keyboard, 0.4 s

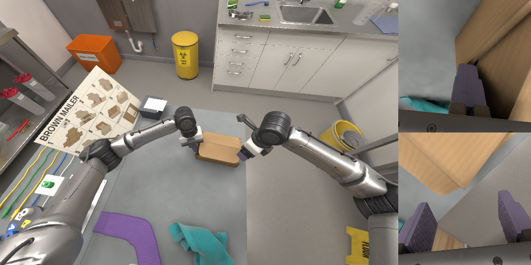R 193 505 206, -10 99 3, 73 5 68, 76. L -19 591 253, 19 95 -26, 97 -15 17, 0. Base. Camera 694, 0 87 49, 100 0 0

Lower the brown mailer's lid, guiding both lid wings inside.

R> a69 f12 w14 i4 q28 l7
